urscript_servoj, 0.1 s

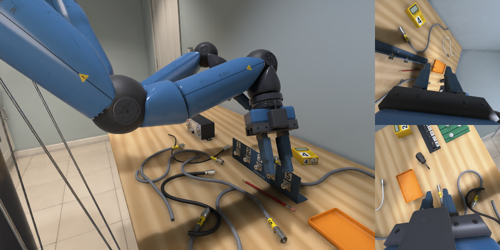R joints -25 33 69 -30 -111 102, 583 -93 1012, 3 -50 -87, -100 -7 0, 27. L joints 1 11 107 27 -77 -140, 623 130 1082, 62 -42 -66, 34 -61 72, 36. Torso joints 793. Base. Camera 380 -487 1262, 5 94 -34, 100 -7 -5
servoj([-0.4419, 0.5787, 1.2067, -0.5241, -1.9416, 1.7857]) # right
rq_move(181) # right
servoj([0.0226, 0.1966, 1.8723, 0.4675, -1.3425, -2.4392]) # left
rq_move(157) # left
set_torso([0.793])
set_base([0.000, 0.000, 0.0000])

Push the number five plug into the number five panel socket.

servoj([-0.4427, 0.5800, 1.2041, -0.5239, -1.9404, 1.7878]) # right
servoj([0.0241, 0.1970, 1.8714, 0.4687, -1.3420, -2.4411]) # left
set_torso([0.767])
set_base([0.000, 0.000, -0.0003])
